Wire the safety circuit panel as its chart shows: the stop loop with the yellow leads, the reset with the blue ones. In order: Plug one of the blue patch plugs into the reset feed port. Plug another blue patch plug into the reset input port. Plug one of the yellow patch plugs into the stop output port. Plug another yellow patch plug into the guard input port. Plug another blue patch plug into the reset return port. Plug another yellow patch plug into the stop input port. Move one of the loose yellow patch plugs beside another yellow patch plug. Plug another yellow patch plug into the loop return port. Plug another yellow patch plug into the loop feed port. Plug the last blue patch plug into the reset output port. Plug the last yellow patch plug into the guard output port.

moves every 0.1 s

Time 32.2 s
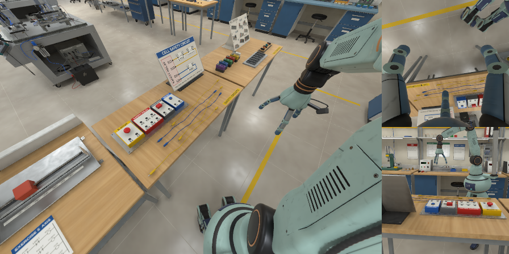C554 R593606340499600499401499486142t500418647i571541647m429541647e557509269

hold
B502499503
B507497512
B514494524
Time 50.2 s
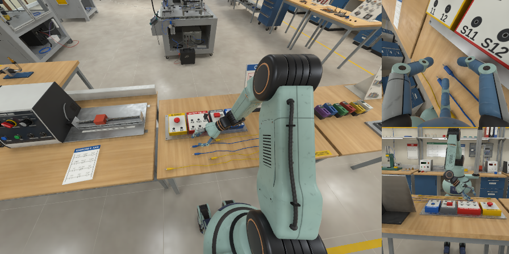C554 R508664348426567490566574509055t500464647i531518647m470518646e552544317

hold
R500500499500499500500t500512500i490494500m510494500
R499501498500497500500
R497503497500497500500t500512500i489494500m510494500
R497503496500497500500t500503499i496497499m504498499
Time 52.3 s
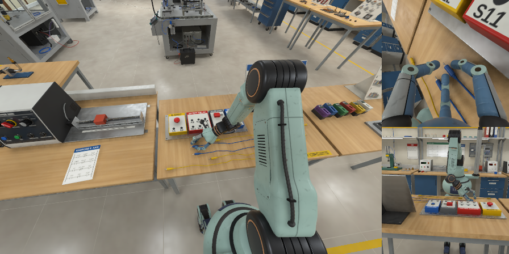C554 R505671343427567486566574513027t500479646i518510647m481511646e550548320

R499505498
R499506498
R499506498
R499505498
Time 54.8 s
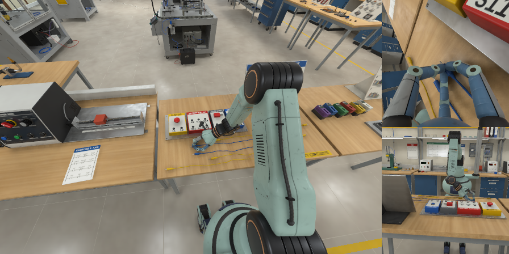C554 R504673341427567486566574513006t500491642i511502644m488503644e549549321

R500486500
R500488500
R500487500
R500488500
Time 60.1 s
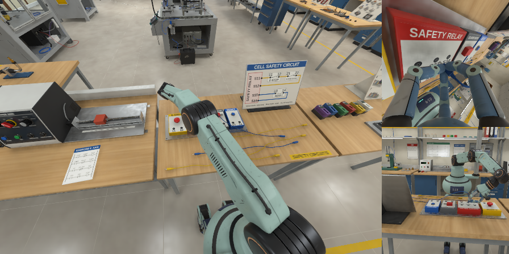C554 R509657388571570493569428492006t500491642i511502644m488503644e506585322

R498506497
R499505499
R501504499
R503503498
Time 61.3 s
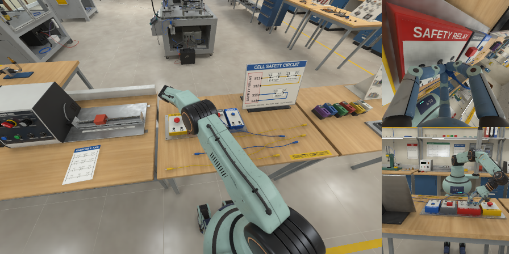C554 R510660387571570493569428492005t500492642i511503644m489504644e506584322

hold
R501504500
hold
R501504500
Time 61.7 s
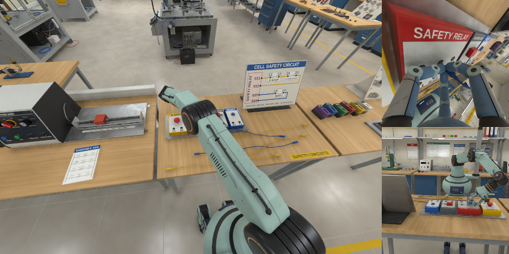C554 R510661387571570493569428492005t500492642i510503643m489503643e506584322

Rm509498496
hold
hold
Ri491498496
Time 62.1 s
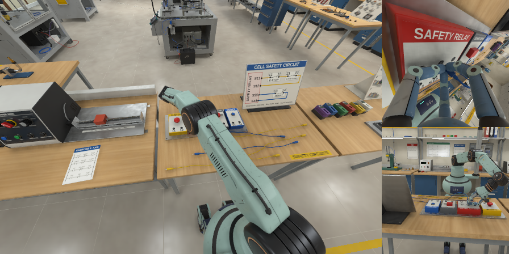C554 R510661387571570493569428492004t500492642i510503643m489503643e506584322

R500500500
Rt500501499i489497495m511497495
R498500501t500503499i488496494m512497494
R497501501
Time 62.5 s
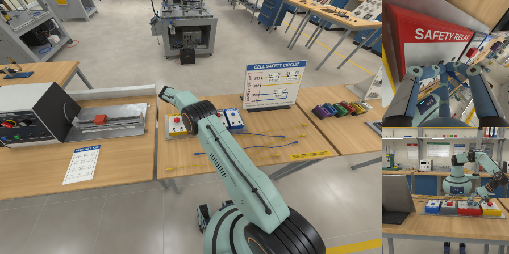C554 R509661387571570493569428492004t500493642i510503644m489503644e506585322

R497504501t500502499i488496493m513496493
R497506500
Ri487496493
hold
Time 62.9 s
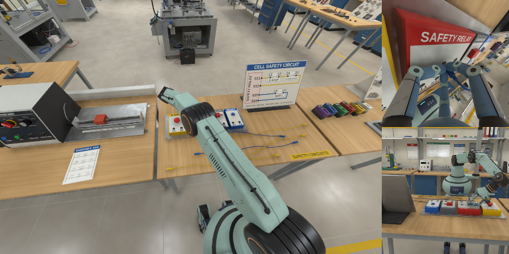C554 R509663387572570493569428492004t500493641i510503644m489503644e506587322

hold
R500500500
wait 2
Rm513497493
hold
Rt500501500i489497494m511498494
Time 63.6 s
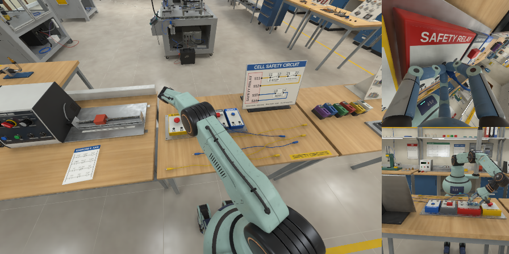C554 R509663387571570493569428492004t500493641i510503644m489502644e506587322

Rt500498501i492499496m508499496
Rt500495502i496501498m504501498
Rt500492503i502504501m499504501
Rt500491504i505506503m495506503
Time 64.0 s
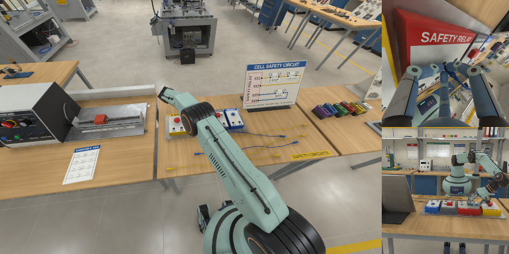C554 R509663387571570493569428492008t500488644i511505644m489504644e506587322

Rt500492503i507506503m494507503
Rt500491503
R500501500500500501500t500489503i504503501m496503501
R500500500501500506500t500488503
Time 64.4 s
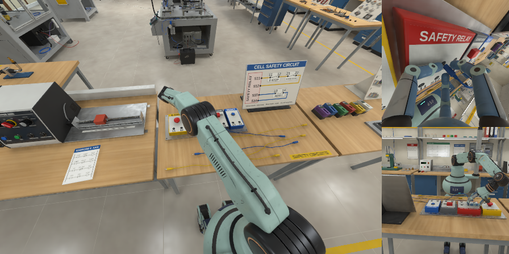C554 R509662387570571493570429492021t500486644i517510647m483510647e506586322

R501499500501500512500t500486504i502501500m498501500
R502498500501500515500t500485505
R504498500501500517500t500486505
R504498500502500518500t500487504
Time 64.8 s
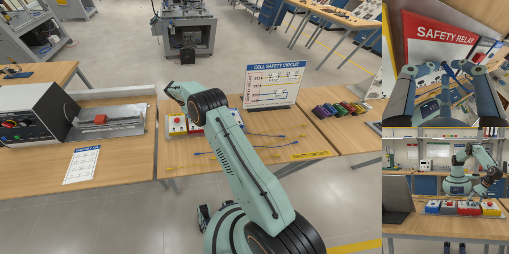C554 R509661387553584495584447491027t500479646i519511647m481511647e512572322

R504498500502500518500
R504497500502500519500t500490503
R505497500502500519500
R505497500502500518500t500496501
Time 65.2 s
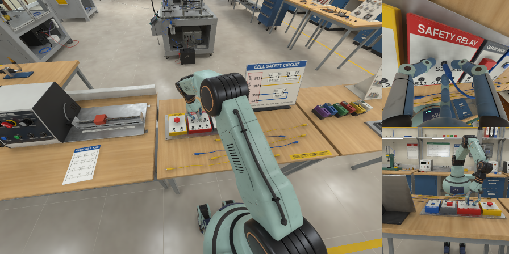C554 R510661387529596497595471490034t500469649i519511647m481511647e521557320

R505496500501500517500t500505499
R505496500501500516500t500508498
R505497500502500515500t500508498
R504498500501500512500
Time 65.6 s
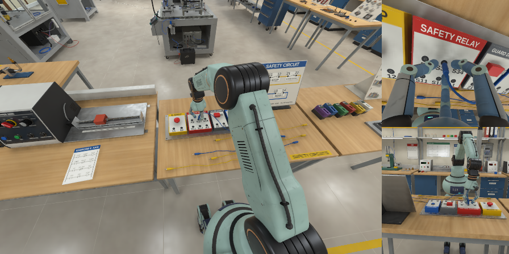C554 R512659387506600500599494489029t500476647i519511647m481511647e529549318

R503498500501500509500
hold
R500500500500500502500
hold
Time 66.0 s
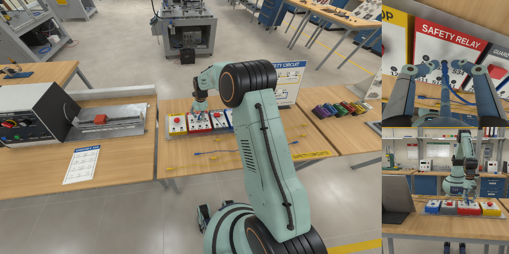C554 R512659387500600500599500489028t500477647i519511647m481511647e532547317

R500500500
hold
R499501500
R498502500t500506500i496498500m504498500
R498501500
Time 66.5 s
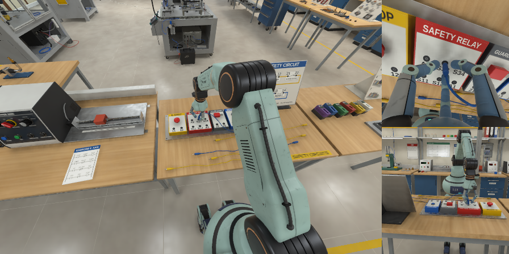C554 R511659387500600500599500489024t500480647i518510647m483510647e532548317

Rt500506500i495498500m504498500
Rt500506500i495497500m504497500
Rt500506500i495497500m504497500
Rt500506500i495497500m504497500
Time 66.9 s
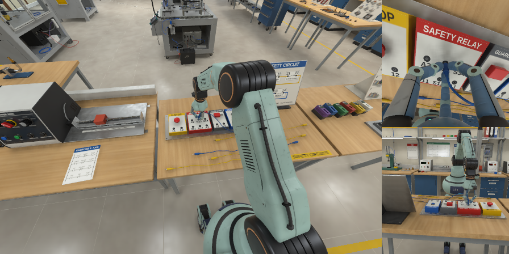C554 R511659387500600500599500489012t500488647i512507647m487507647e531548317

Rt500506500i495497500m505497500
Rt500502499i498499499m502499499
Rt500511494i486492491m514492491
Rt500519487i475486481m525486481
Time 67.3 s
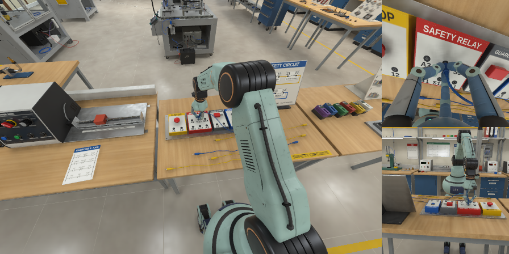C554 R511659387500600500599500489008t500490647i511506647m488506647e531548317

Rt500525483i470482474m531483474
Rt500523484i470483475m530483476
R500500500t500522485
R500502500
R500504500
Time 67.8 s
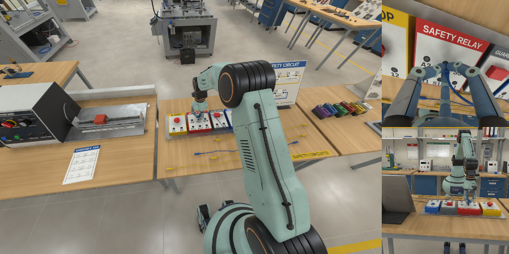C554 R511660387500600500599500489006t500492645i510506646m489506646e531548318

R500506500
R500508500
R500510500
R500512500
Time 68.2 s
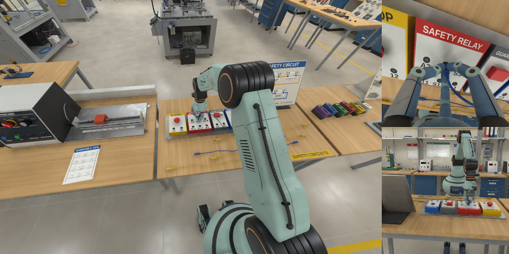C554 R511661387500600501599500489006t500492645i510506646m489506646e531549318

R500513499
R501514499
R501510500
hold
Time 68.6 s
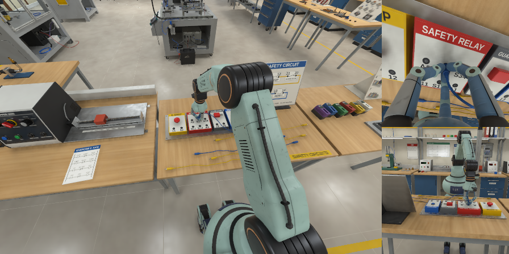C554 R511662387500600501599500489006t500491645i510505645m489505645e531549319

hold
R501507500t500516490i479488485m522488485
R501504500t500505498i493496497m507496497
R501502500t500499500i501501500m499501500
R500499500
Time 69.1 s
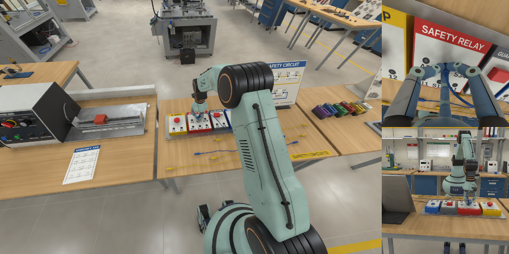C554 R511662387500600500599500489008t500489646i511506646m487506646e531549318

R500494500t500498500i502501500m498501500
R500487500t500495500i503502500m497502500
R501480500t500489500i508505500m493505500
R501475499i507504500
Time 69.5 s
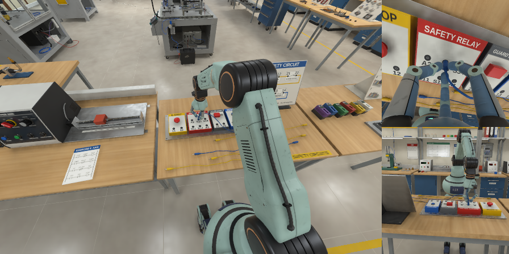C554 R511657387500600500599500489018t500484646i514508646m484508646e532546317

R505466499500497501500t500494500m497503500
R511460498500492502500i502502501m499501501
R523461495499485503500
R533466493499478505500t500498500i502501500m499501500
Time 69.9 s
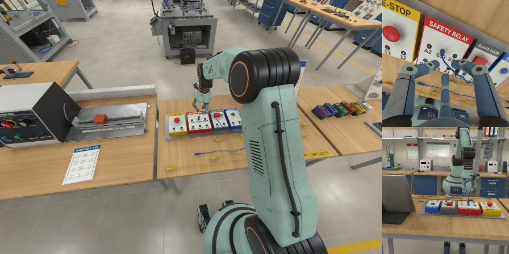C554 R517641386497600500600503502029t500478646i519511647m480511647e536537311

R538478493499474506500
R540490492498472506500i502501500m498501500
R541497493497471506500
R542500493496471506500t500498500i502501500m498501500
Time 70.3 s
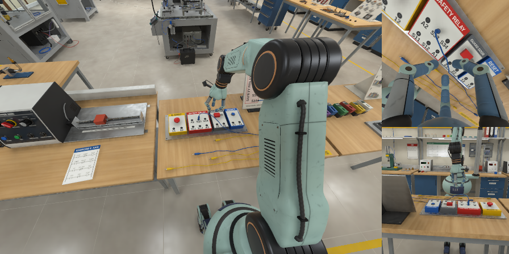C554 R533634382488599495590513541033t500476646i521512646m479512647e546533308

R541501492495471506500
R541500492495471506500t500498500i502501500m498501500
R541501493494471505500m499501500
R541501493494471504500t500498500m498501500
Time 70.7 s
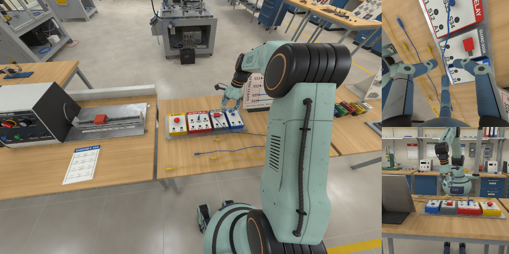C554 R551634379484597482563525574037t500474646i523513646m477513647e555537312

R540501493493472503500i501501500m499501500
R540501492493472502500t500498500i502501500m498501500
R539501493493471502500m499501500
R540501492492471501500t500498500i502501500m498501500
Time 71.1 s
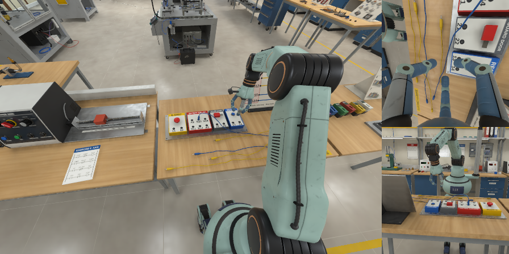C554 R569634375490594467526535590041t500472646i524514646m475514647e561543316

R540501492492471500500m499501500
R539500493492471500500t500498500i502501500m498501500
R538500493492471499500i501501500
R539501492493471498500t500498500i502501500m498501500
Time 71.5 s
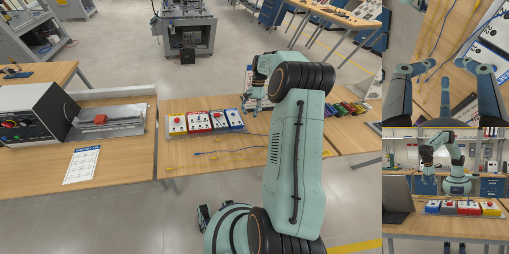C554 R586634372506589455486545588045t500470646i526515646m474515647e565549320

R539501492493471497500
R538500492493471496500t500498500i502501500
R538500492494471495500m499501500
R539500491494470494500t500498500m498501500
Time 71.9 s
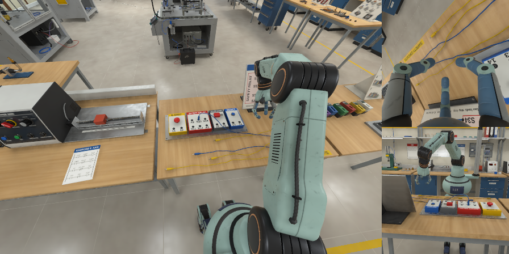C554 R604634368530584454453554570048t500468646i528516647m472516647e567548319

R538500491495471494500i501501500
R538500491495471494500t500498500i502501500m498501500
R538502491496471493500
R539505491497470492500m499501500
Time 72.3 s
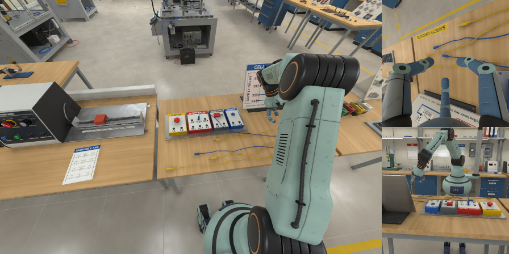C554 R622635364554577466434563541052t500466646i530517647m470517647e567542314

R538514491497471492500
R537525491498472493500
R531537493499476494500
R524545494500480495500
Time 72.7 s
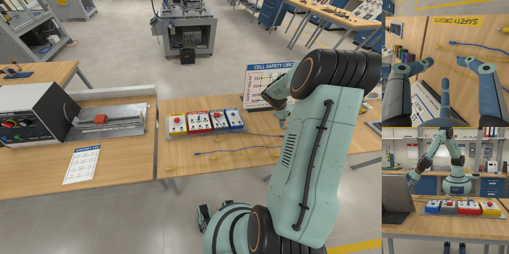C554 R639644361570570488431571511054t500465646i530517647m470518647e571540311

R516545495501485497500
R511540496501489498500
R507532497501493499500
R504523498501495499500
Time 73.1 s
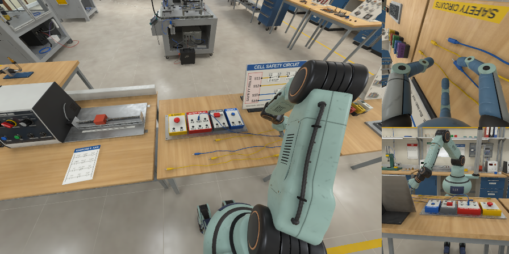C554 R645661360574567500433574499054t500465646i530517647m470518647e576547315

R502512499
hold
hold
hold
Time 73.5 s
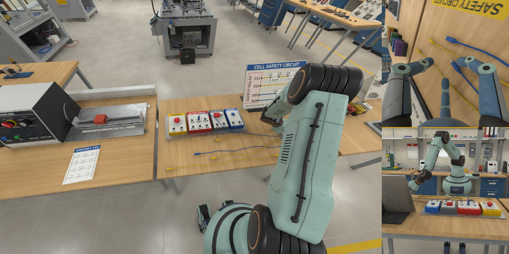C554 R645664360574567502433575498054t500465646i530517647m470518647e577549316

R500501500500502500500t500511500i490494500m511494500
R500503499500505500500
R499505499500506500500t500511500i490494500m510494500
R499505499500507500500t500503499i495498498m505497498
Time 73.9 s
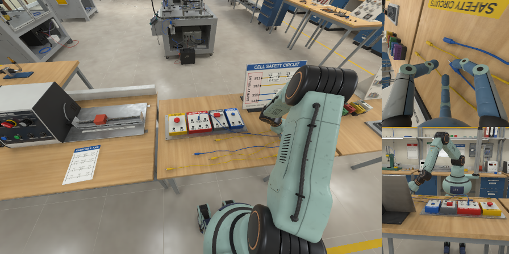C554 R645665359575567497433575502031t500477646i521512647m480512647e577551317

R499504498500506500500t500503501i497499500m502498500
R499505498t500502499i496498498m505497498
R499505498t500501501i499500501m500500501
R499505498t500503499i496497499m505498499
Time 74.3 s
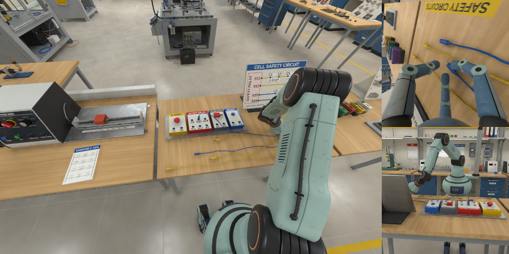C554 R645667358574567494434575505025t500479646i518511646m483510646e577553319

R499505498t500500501i501500501m498501501
R499505499
R500504500
R501504501
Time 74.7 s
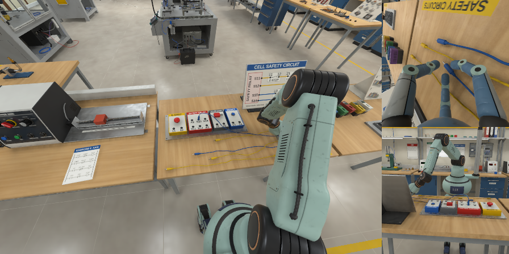C554 R645669358574567494434575505026t500479647i518510646m482510647e578554319

R502504502
R502504502
R502505502
R502505503
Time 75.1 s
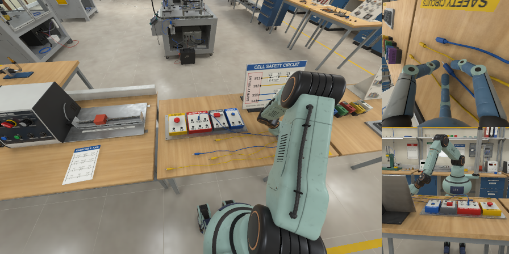C554 R646671359574567494434575505026t500479647i518510646m482511647e578556320

R503504503
R502504503
R502504502
R502504502
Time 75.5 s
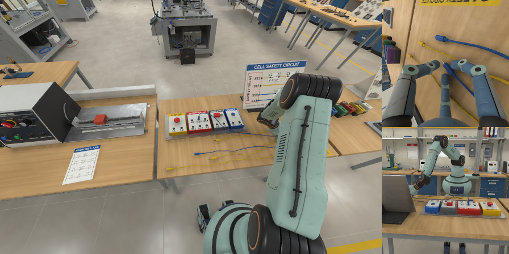C554 R647673360574567494434575505026t500479647i518510646m482511647e579558321

R502504502
R502504503
R502504503
R500500499i500502500
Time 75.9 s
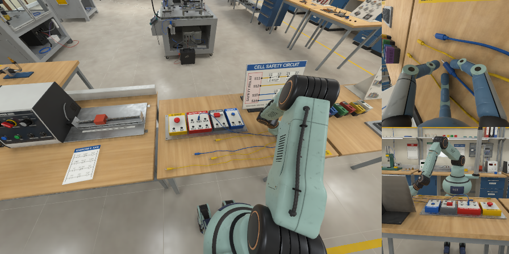C554 R647674361574567494434575505025t500479647i519508646m482509646e580560322

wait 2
Ri500503501
Ri501503501
Rm500501500
Rt500502499i499501500m502500499
R500503500t500501499m501500500
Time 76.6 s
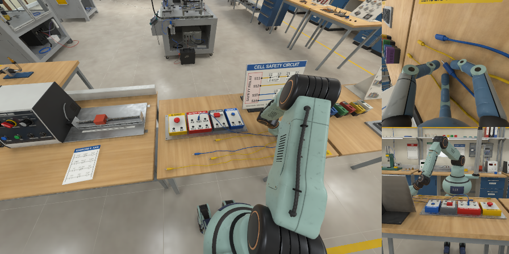C554 R647674361574567494434575505025t500479647i518510646m482510646e579559321

R500506500
R500507500t500504499i496499499m504498499
R501508500t500507498i491498497m508497497
Rt500509496i488497495m511497495
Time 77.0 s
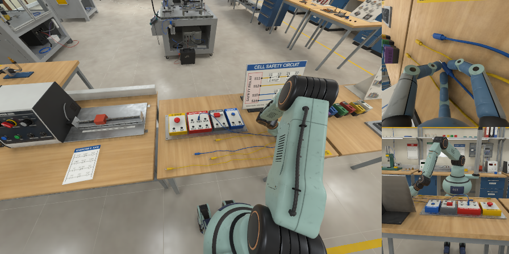C554 R647675361574567494434575505013t500485645i514503644m487504644e580560322

R502506500t500505498i493501498m506500498
Rt500505498i491500497m507500497
Rm508500498
Rt500504499i491501497
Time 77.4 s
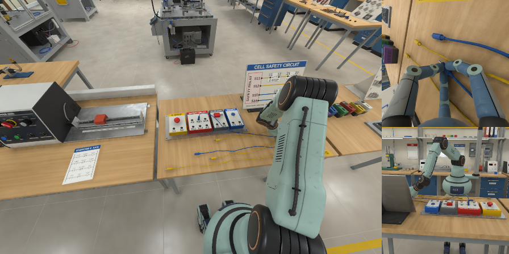C554 R647676361574567494433574505008t500488643i513501643m489503643e580561322

R501502501i491501497m508499498
R501496501m508499497
R501490501t500504498i490500497
R501487500t500504499m509498496
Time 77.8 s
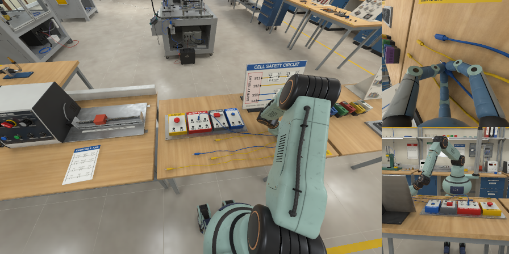C554 R647673360574567494433574505006t500491643i512503644m489503644e579559321

R500487500
R500486500i490499496
R500487500
R501492500
